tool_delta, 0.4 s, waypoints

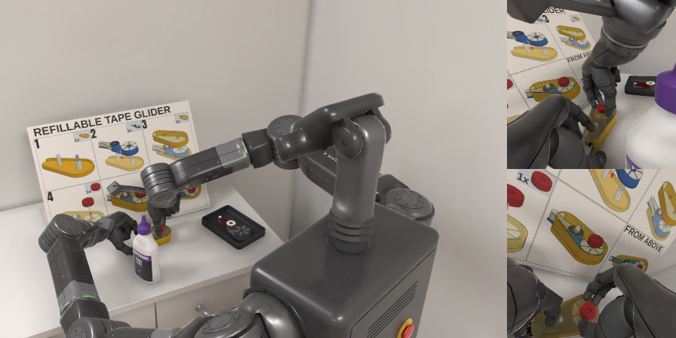R -198 857 1142, 0 100 0, -9 0 100, 26, tips 14 25 124, 24 65 125, 6 66 125, -9 39 59, -21 39 53. L -243 864 1078, 55 81 19, -8 28 -96, 19, tips 15 -23 124, 15 -70 125, 6 -44 74, -10 -40 66, -21 -39 60. Camera 894, 2 51 86, 100 -5 0

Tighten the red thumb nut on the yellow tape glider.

R499500500500500397510t501497500i500507500m500507500r499501505l500500504 L497503506498500499498t500500500i500504500m499500500r500500500l500500500
